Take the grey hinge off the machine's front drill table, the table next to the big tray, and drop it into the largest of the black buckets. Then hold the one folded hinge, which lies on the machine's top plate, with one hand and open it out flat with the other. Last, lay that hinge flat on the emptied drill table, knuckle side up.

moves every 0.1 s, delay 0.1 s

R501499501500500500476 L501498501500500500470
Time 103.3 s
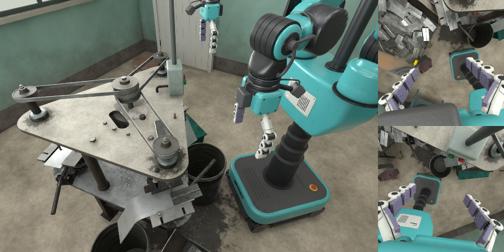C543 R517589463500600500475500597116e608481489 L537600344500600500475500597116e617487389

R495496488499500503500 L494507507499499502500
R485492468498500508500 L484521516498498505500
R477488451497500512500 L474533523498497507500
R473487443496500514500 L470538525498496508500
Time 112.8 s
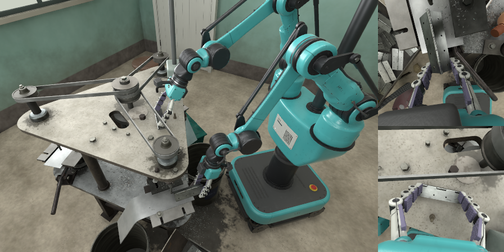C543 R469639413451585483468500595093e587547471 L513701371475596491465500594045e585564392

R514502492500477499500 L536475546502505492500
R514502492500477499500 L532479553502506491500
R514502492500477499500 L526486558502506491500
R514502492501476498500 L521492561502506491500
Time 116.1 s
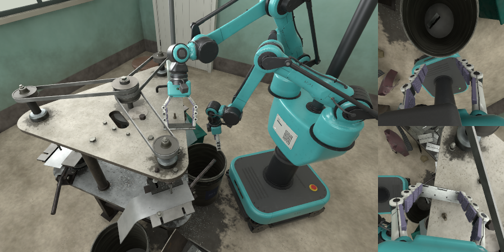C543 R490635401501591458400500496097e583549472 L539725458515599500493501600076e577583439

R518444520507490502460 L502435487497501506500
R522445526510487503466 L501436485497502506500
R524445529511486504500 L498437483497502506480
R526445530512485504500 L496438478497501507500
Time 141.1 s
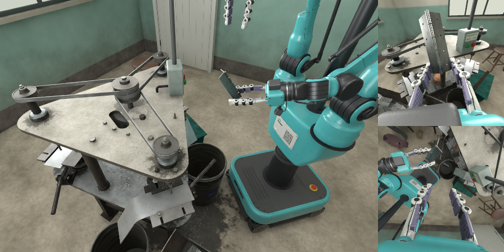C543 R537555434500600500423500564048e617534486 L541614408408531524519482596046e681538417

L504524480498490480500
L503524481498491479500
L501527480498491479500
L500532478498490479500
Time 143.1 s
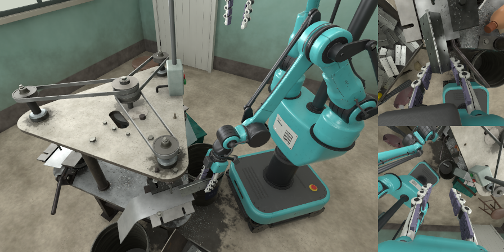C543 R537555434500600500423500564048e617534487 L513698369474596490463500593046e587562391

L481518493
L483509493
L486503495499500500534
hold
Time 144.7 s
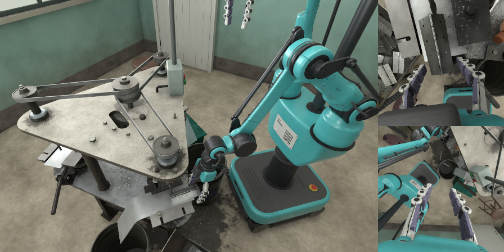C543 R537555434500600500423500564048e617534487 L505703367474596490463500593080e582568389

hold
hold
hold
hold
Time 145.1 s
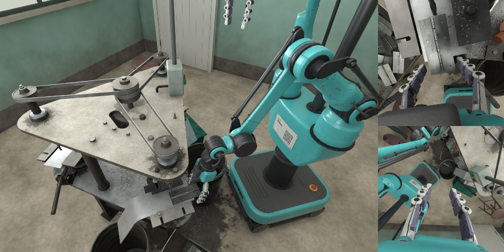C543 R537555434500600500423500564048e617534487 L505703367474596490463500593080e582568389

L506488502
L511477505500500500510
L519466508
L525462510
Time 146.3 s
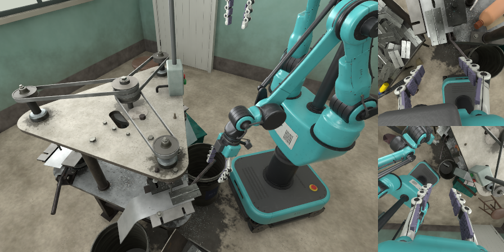C543 R537555434500600500423500563048e617534487 L525676374474596490463500593090e607545397

hold
hold
hold
hold
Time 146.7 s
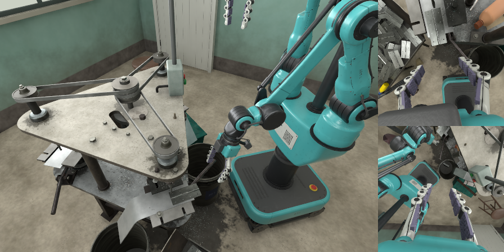C543 R537555434500600500423500564048e617534487 L525676374474596490463500593090e607545397

hold
hold
hold
hold
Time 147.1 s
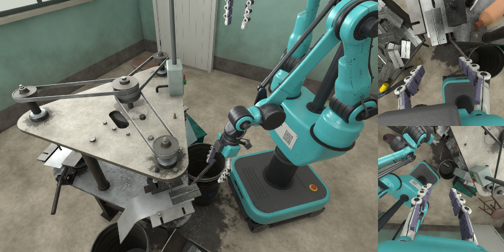C543 R537555434500600500423500564048e617534487 L525676374474596490463500593090e607545397

hold
hold
hold
hold
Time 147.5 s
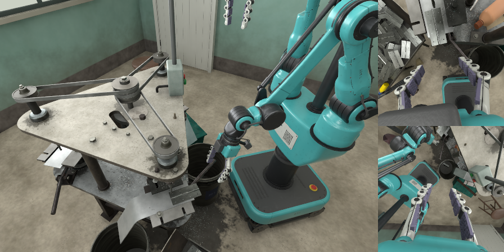C543 R537555434500600500423500564048e617534487 L525676374474596490463500593090e607545397

done
